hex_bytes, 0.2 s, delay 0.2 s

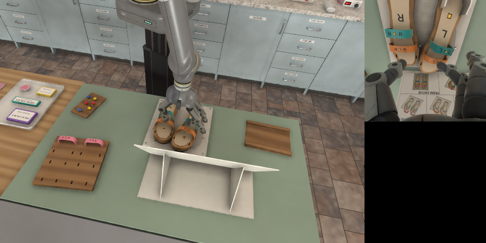R 30 725 652, -1 100 -2, 98 0 -18, 71, tips 0 -56 176, 30 100 174, 0 38 177, -30 100 175. Base. Camera 847, 4 75 66, 100 -6 0

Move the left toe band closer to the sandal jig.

71856881D7FF8117CC77E80080080080080C7F18008008008008147F2800800800
